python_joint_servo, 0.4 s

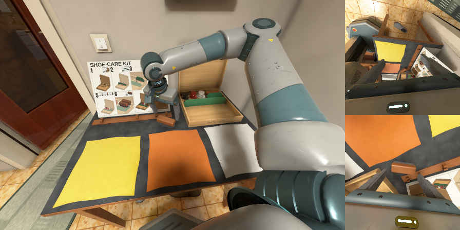R joints 116 36 -108 121 -84 88 -48, 536 -196 81, 16 -21 -96, 77 63 -1, 112. L joints 116 60 -86 87 128 -99 -50, 567 338 281, 0 -50 -87, 100 1 0, 128. Torso joints 466. Head -26 41. Camera 131 -35 459, 67 -33 -66, -43 -90 0
right.servo_j([2.027, 0.625, -1.880, 2.115, -1.469, 1.541, -0.834])
right.gripper.move(0.112)
left.servo_j([2.024, 1.039, -1.502, 1.521, 2.239, -1.723, -0.873])
left.gripper.move(0.128)
torso.move(0.466)
head.move(-0.450, 0.721)

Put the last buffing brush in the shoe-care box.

right.servo_j([2.010, 0.622, -1.884, 2.123, -1.490, 1.528, -0.817])
